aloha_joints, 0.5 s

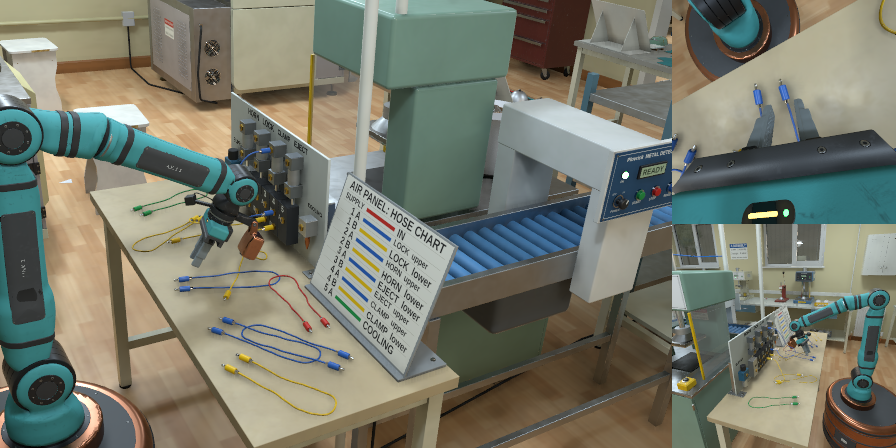R joints 14 -4 121 8 90 15, 468 -72 65, -41 25 -88, 53 85 0, 29. Camera -533 -1411 984, 68 59 -44, 68 -73 5
[0.252, -0.067, 2.120, 0.145, 1.571, 0.267, 0.26]

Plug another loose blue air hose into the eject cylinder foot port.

[0.238, -0.067, 2.197, 0.151, 1.493, 0.267, 0.26]
